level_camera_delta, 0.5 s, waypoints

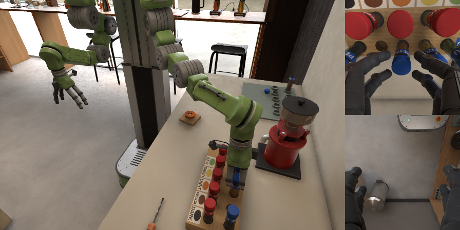R -523 552 852, 0 100 0, 94 0 -34, 126, tips 18 -74 147, 18 74 147, -18 74 147, -18 -74 147. L 190 570 407, 9 100 -4, 40 0 92, 36, tips 19 25 147, 18 -26 146, -18 -26 147, -18 25 147. Base. Camera 711, -2 61 79, 100 3 0

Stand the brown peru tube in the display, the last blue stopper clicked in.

R500500501500500500500 L501475509500500500498t499499500i500502500m500502500r500501500 B500500500
